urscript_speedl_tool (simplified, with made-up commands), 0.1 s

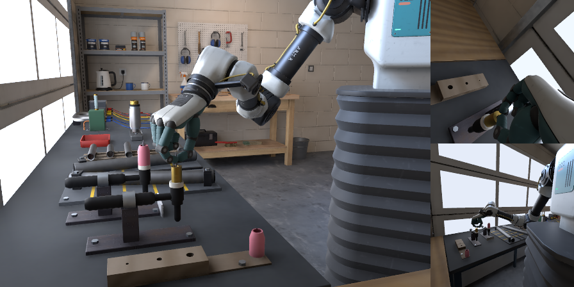R -77 173 634, -12 99 -6, -63 -13 -77, 0, tips 17 36 106, 19 53 108, 7 44 66, -10 42 59, -21 41 53. Base. Camera 320, 0 20 98, 100 0 0

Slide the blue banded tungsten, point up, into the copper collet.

speedl(in_tool([0.000, 0.000, 0.000, 0.00, 0.00, 0.00]), a=5)
rq_move(214)
set_thumb([-0.005, -0.070, 0.000])
set_index([-0.011, 0.090, -0.006])
set_middle([0.000, -0.005, 0.025])
set_ring([0.000, 0.000, 0.016])
set_little([-0.006, 0.001, 0.025])
set_base([0.000, 0.000, 0.00])
